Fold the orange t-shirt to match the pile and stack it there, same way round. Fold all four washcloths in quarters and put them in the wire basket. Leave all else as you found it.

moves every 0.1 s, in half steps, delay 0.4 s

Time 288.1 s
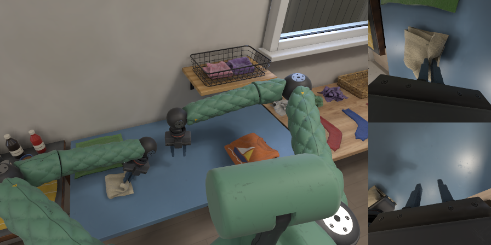C539 R494702442501600500600499505040e616624461 L433723421450585482580553527007e370635352

L519496505503500493500
L523498506503500491500
L523498506503500491500
L527498508504500489504
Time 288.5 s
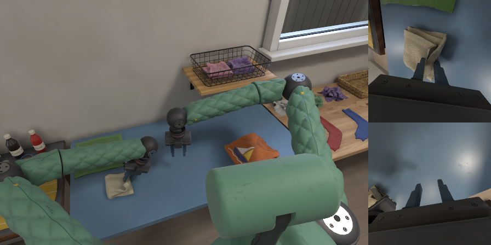C539 R494702442501600500600499505040e616624461 L435722421450585483580553527022e371635353

L527498508504500489500
L522496504504500489507
L518486503505500487500
R499498497 L516476504505500487500
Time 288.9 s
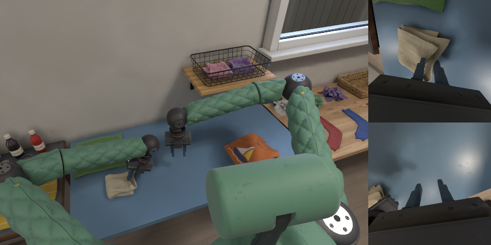C539 R494702442501600500600499505040e616623461 L439722423456588485584547528022e371636354

R497496497 L512466502505500487500e495494490
R497496497 L510462502505502487505e494492487
R495498496 L506464500502504488500e491494484
R493498495500498500503 L503470499502510488500
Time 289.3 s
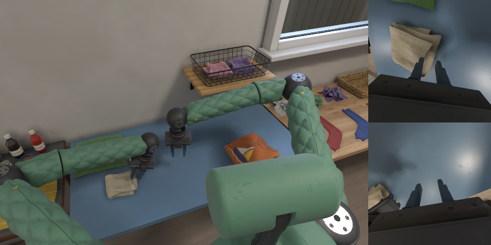C539 R494702442501600500600499505040e616624461 L444721424464593488588538529029e370638353

R488498493500496500500 L489476500500520487500
R480496490501496498500 L472478500500528487500
R471498487501494498500 L453482500500532487500
R463496484501494498500 L441484499500532489503
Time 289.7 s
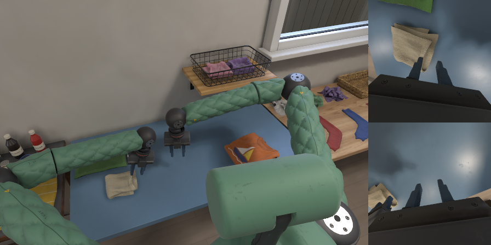C539 R492702441501600500600499505040e615623462 L446714425473596491591529528034e368635349

R458496482501494498500 L430484499500532489500
R451498482501494498500e437502504 L423484501500532489500e474508437
R448498480e433500503 L416486501500532489500e480508439
R446498480501496498503 L413486504500532489500e480510444
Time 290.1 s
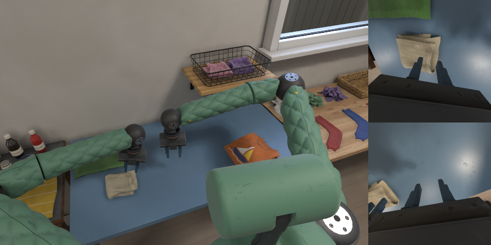C539 R488702440501600500600499509043e609623462 L440710425480598495597521511034e363636339

R444498477501494498500 L414488502498532489500
R444498477502494501500 L418488504500534489500
R446498480502494501500 L423490506500534489503
R448496480501494498500 L432492505500532489500
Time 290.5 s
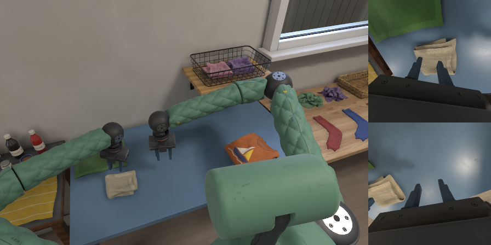C539 R476702436503600500599497512043e597622463 L421707426488599499598511484037e357637324

R449496481501494498500 L443496504501530492500
R449498481501496498500 L451498505501528496500e497506490
R449500481501496498500 L455496507503526499500e500502500
R449502481501494498500 L455496507503524499500
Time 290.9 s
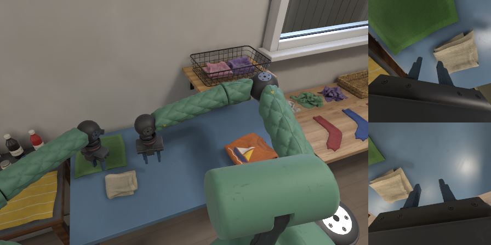C539 R463702432504600501598495517046e583622462 L403706427497600500592503461040e353640313

R448506480501494498500 L456498505503524497500
R446508480501496498500e428510482 L457500506503524497500
R446510480501496498500e427510479 L459500506503524499500
R446510480501494498500e427520479 L459500506503524499500
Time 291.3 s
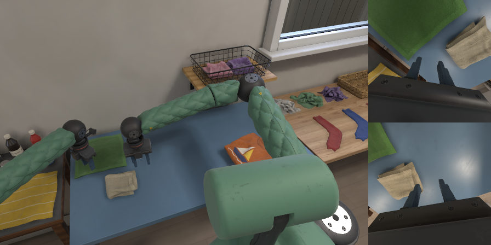C539 R453702428506600502598493520046e570623460 L393706428501600501583500445040e352641308

R444512479501494498500 L461500507503526497500
R443514481501496498500 L463502508503526497500
R441514480501496498500 L465504508503524499500
R442514478501494498500 L467506507503524499500e501508513
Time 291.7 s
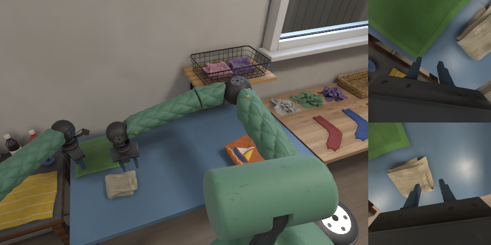C539 R439705424509600502597491524046e556623457 L381707430504600503570499429040e352643305

R444514479503494499500 L470506506503524499500e501508513
R449514481503496499500 L475504505503522499500e503506516
R457514484501496498500 L480506508503518499500
R466510487 L487502506503514499500
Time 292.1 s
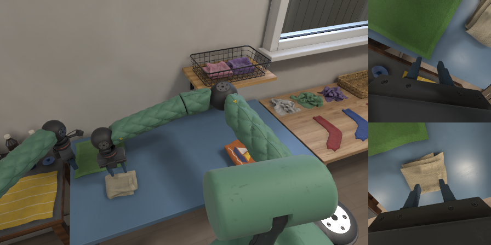C539 R426708420511599503595489528046e542627452 L373708432507600504555499417040e352644305

R478502492500498500500 L492500504503508499500
R487500495 L497498501500506500500
R495498496 L500498500
hold
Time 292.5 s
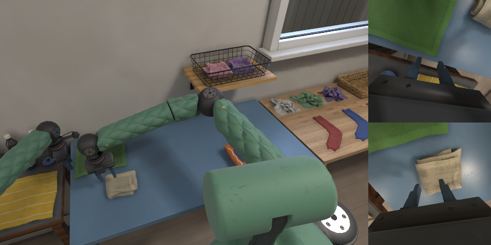C539 R415712416513599504594487531046e530630447 L367710434509600504542500409040e352645305

hold
hold
hold
hold
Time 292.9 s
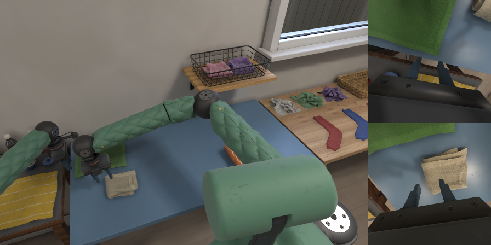C539 R412713415513599504594487532046e526631445 L366711434509599504538500408040e352645306

L504494500
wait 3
R504506500501500498497
R507522498
R511534500503500497497
R513536500
R511534498501500496500
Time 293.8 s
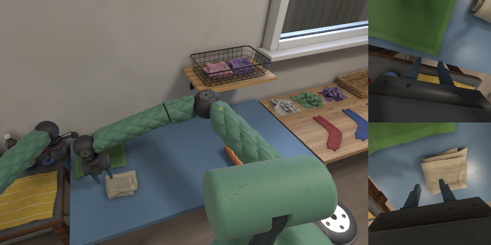C539 R412713415513599504594487532046e526631445 L366710434509599504539500408040e352645306

R511534500501500496500
R509528499
R506514500
R504506500500500500497
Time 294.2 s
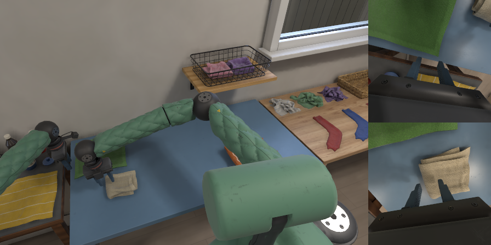C539 R414719416515599505594484531042e525634445 L366710434509599504539500408040e352645306

R504504500
hold
hold
R503502499
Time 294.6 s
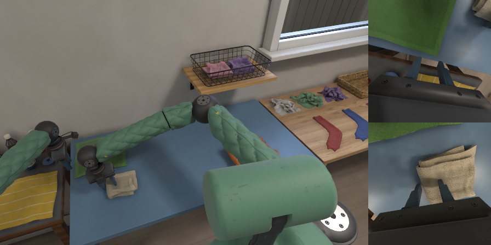C539 R415726416516598506593483531042e525637445 L366710434509599504539500408040e352645306

hold
R504502500500500500495
hold
R504502500499500502493
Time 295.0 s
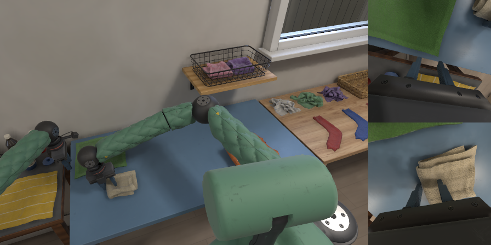C539 R415726416517598506593482531039e525638445 L366710434509599504539500408040e352645306

hold
hold
hold
R504502500500500500494
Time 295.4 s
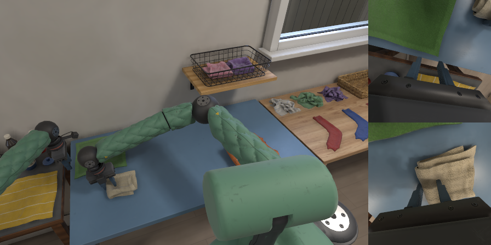C539 R416726416517598506593482531028e524638445 L366710434509599504539500408040e352645306

hold
hold
hold
R504502500499500502494
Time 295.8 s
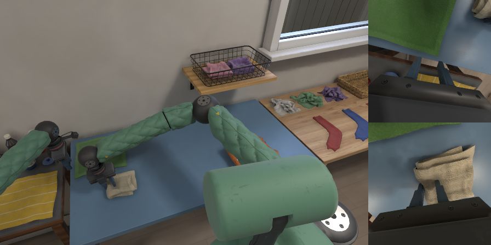C539 R416726416517598506593482531022e525638445 L366710434509599504539500408040e352645306

hold
R504504500
hold
R504502500500500500493
hold
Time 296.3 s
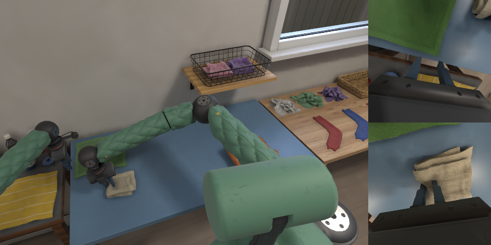C539 R416726416517598506593482531017e525638445 L366710434509599504539500408040e352645306

hold
hold
R504502500500500500493
R504502500500500500493
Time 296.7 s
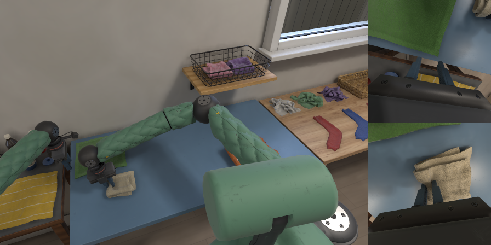C539 R416726416517598506593482531013e525638445 L366710434509599504539500408040e352645306

R504504500499500502497
hold
R504504500500500500495
hold
R504502500
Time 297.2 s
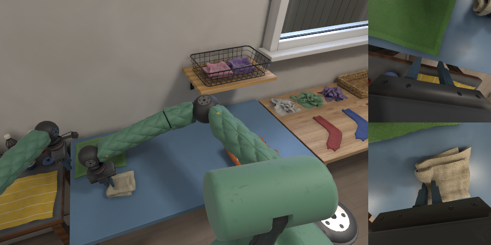C539 R416726416517598506593482531010e525637445 L366710434509599504539500408040e352645306

hold
hold
hold
hold
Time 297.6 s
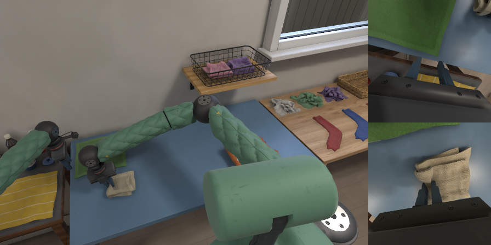C539 R416726416517598506593482532010e525638445 L366710434509599504539500408040e352645306

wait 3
R503496499
R503494499
R505488498
R505478498
R505466498
R507456498
R509448499
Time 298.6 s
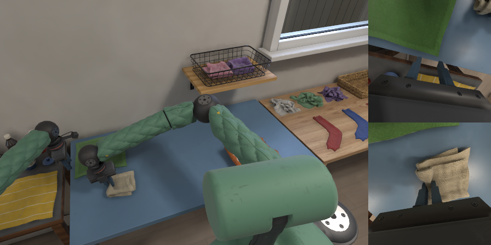C539 R416725416517598506593482531009e526637445 L366710434509599504539500408040e352645306

R511442500
R513436500
R514428503501500503500
R519422505500500504500
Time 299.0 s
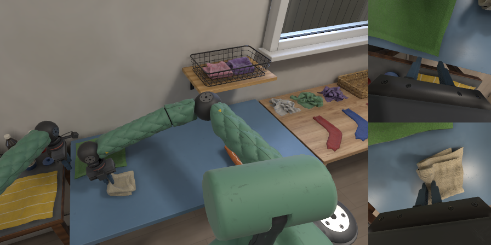C539 R417719416517598506593482532009e527634446 L366710434509599504539500408040e352645306

R525412507502500507500
R533410510502502507500e535460509
R536404511501502509500e543456510
R542406513501502509500e550458510
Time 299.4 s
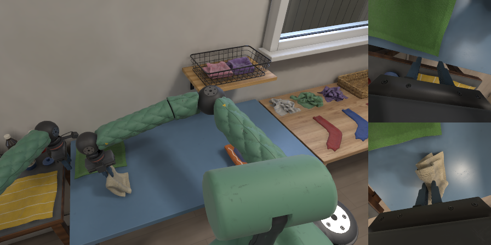C539 R419706416516599506593483532009e531627446 L366710434509599504539500408040e352645306

R547406517501502509500
R552406520501502509500
R554406520501500509500
R556410521503500510500
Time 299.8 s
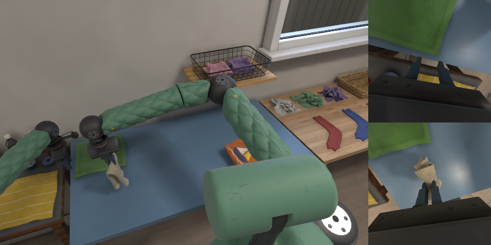C539 R425687419510599507594488531009e541616449 L366710434509599504539500408040e352645306

R556412523503502510500
R557412523501502509500e562470506
R556416521501502509500
R556418521501502509500
